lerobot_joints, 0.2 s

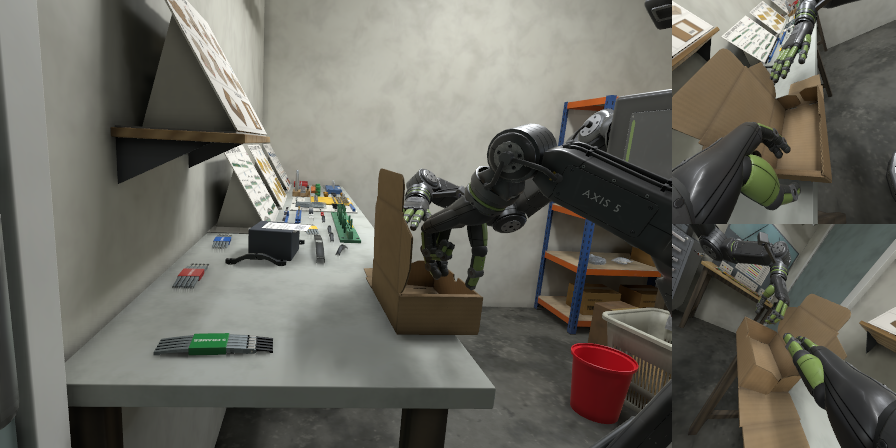R joints 25 39 -18 98 92 -65 -47, 487 -157 922, 13 43 -90, 39 81 44, 30, tips 55 104 75, 27 144 97, 4 153 102, -18 145 97, -39 121 88. L joints 52 37 -45 101 73 -77 -10, 489 109 950, -7 -4 -100, -52 85 0, 44, tips 15 -17 125, 24 -76 126, 6 -76 125, -10 -40 66, -22 -39 59. Torso joints 435. Base. Camera 722 729 1144, -7 -98 -19, -100 6 5
{"right_j1.pos": 24.6, "right_j2.pos": 38.7, "right_j3.pos": -17.9, "right_j4.pos": 97.8, "right_j5.pos": 91.8, "right_j6.pos": -64.6, "right_j7.pos": -47.0, "right_grip.pos": 31, "right_thumb_x.pos": 55.4, "right_thumb_y.pos": 103.9, "right_thumb_z.pos": 74.6, "right_index_x.pos": 26.6, "right_index_y.pos": 143.7, "right_index_z.pos": 96.5, "right_middle_x.pos": 3.9, "right_middle_y.pos": 153.3, "right_middle_z.pos": 102.2, "right_ring_x.pos": -17.5, "right_ring_y.pos": 144.8, "right_ring_z.pos": 96.9, "right_little_x.pos": -39.2, "right_little_y.pos": 120.8, "right_little_z.pos": 88.1, "left_j1.pos": 51.8, "left_j2.pos": 36.9, "left_j3.pos": -44.9, "left_j4.pos": 100.7, "left_j5.pos": 73.3, "left_j6.pos": -77.0, "left_j7.pos": -9.9, "left_grip.pos": 46, "left_thumb_x.pos": 14.9, "left_thumb_y.pos": -17.1, "left_thumb_z.pos": 124.6, "left_index_x.pos": 24.0, "left_index_y.pos": -75.9, "left_index_z.pos": 125.6, "left_middle_x.pos": 6.4, "left_middle_y.pos": -76.0, "left_middle_z.pos": 125.2, "left_ring_x.pos": -10.2, "left_ring_y.pos": -40.2, "left_ring_z.pos": 66.1, "left_little_x.pos": -21.9, "left_little_y.pos": -39.4, "left_little_z.pos": 59.4, "t1.pos": 434.5, "forward.pos": 0.0, "left.pos": 0.0, "turn_left.pos": 0.0}

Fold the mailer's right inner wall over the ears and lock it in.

{"right_j1.pos": 24.6, "right_j2.pos": 38.7, "right_j3.pos": -17.9, "right_j4.pos": 97.8, "right_j5.pos": 91.8, "right_j6.pos": -64.6, "right_j7.pos": -47.0, "right_grip.pos": 31, "right_thumb_x.pos": 55.8, "right_thumb_y.pos": 103.6, "right_thumb_z.pos": 74.3, "right_index_x.pos": 26.6, "right_index_y.pos": 143.8, "right_index_z.pos": 96.4, "right_middle_x.pos": 3.9, "right_middle_y.pos": 152.4, "right_middle_z.pos": 103.0, "right_ring_x.pos": -17.5, "right_ring_y.pos": 145.2, "right_ring_z.pos": 96.5, "right_little_x.pos": -39.6, "right_little_y.pos": 123.2, "right_little_z.pos": 84.5, "left_j1.pos": 51.1, "left_j2.pos": 36.1, "left_j3.pos": -44.8, "left_j4.pos": 103.0, "left_j5.pos": 67.1, "left_j6.pos": -75.7, "left_j7.pos": 2.0, "left_grip.pos": 45, "left_thumb_x.pos": 14.9, "left_thumb_y.pos": -17.2, "left_thumb_z.pos": 124.6, "left_index_x.pos": 23.9, "left_index_y.pos": -75.8, "left_index_z.pos": 125.6, "left_middle_x.pos": 6.3, "left_middle_y.pos": -75.7, "left_middle_z.pos": 124.4, "left_ring_x.pos": -9.6, "left_ring_y.pos": -40.2, "left_ring_z.pos": 66.4, "left_little_x.pos": -21.7, "left_little_y.pos": -39.4, "left_little_z.pos": 59.6, "t1.pos": 434.5, "forward.pos": 0.2, "left.pos": -0.1, "turn_left.pos": 0.0}
